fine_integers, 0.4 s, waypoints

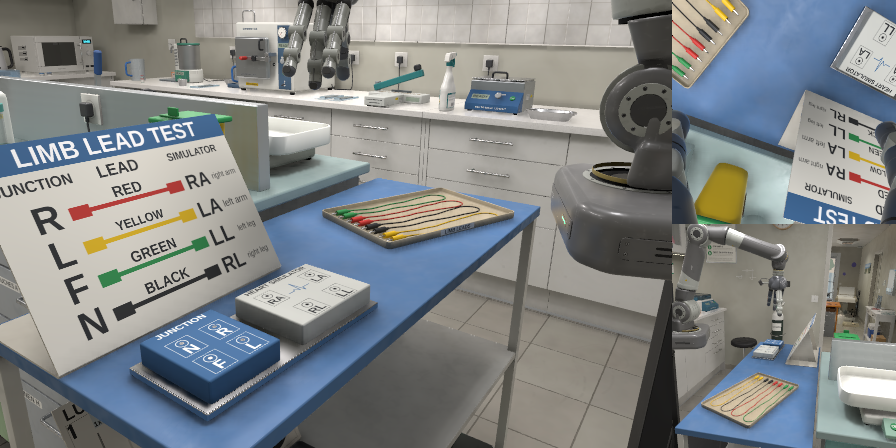R 538 -82 343, 0 0 -100, 1 100 0, 152, tips 0 -92 176, 30 124 158, 0 90 178, -30 124 158. Base. Camera 299 857 409, 22 -92 -33, -97 -24 1
53841,-8210,34332,-181,-31413,3,15230,0,-9219,17602,3034,12374,15769,0,8996,17823,-3034,12375,15769,0,0,0

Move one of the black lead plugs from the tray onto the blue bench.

52954,-9313,32521,-2520,-31326,135,12541,0,-7518,17557,3034,12423,15724,0,7089,17773,-3034,12424,15724,1,0,0
